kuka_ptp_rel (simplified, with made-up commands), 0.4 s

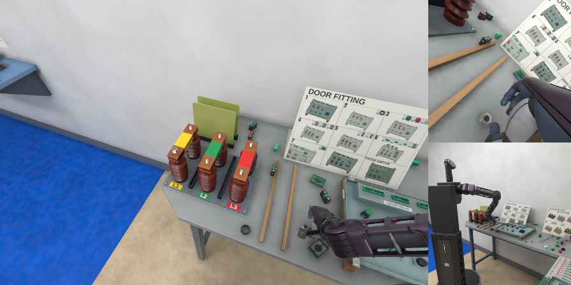R joints 55 74 -121 112 -10 -52 127, 322 -353 36, 0 1 -100, 91 -41 0, 18, tips 14 18 90, 14 61 91, 5 36 62, -8 34 55, -18 32 50. Torso joints 815. Base. Head -9 49. Camera 127 -15 713, 65 -10 -75, -15 -99 0

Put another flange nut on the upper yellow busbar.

PTP_REL {A1 0.01, A2 -0.14, A3 0.03, A4 -0.48, A5 0.05, A6 0.36, A7 0.06}
